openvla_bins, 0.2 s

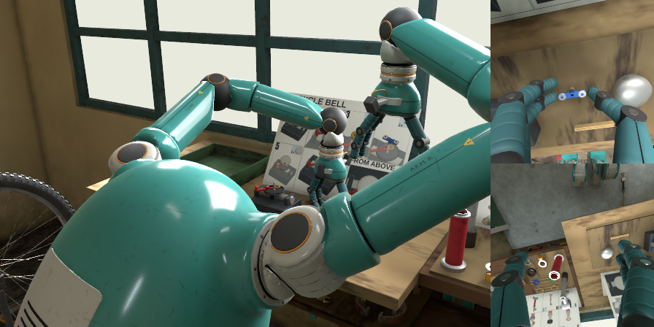R 272 -9 907, 3 93 35, -68 -24 70, 126, tips 0 -75 146, 12 74 147, -12 74 147. L 218 118 1264, 3 94 35, 65 25 -72, 43, tips 0 31 145, 12 -29 146, -12 -29 147. Base. Camera 603, -3 -93 -35

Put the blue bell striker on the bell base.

128 128 128 128 128 128 255 128 128 128 128 128 128 128 128 128 128 128 128 128 128 128 75 128 126 128 128 130 128 128 130 128 128 128 128
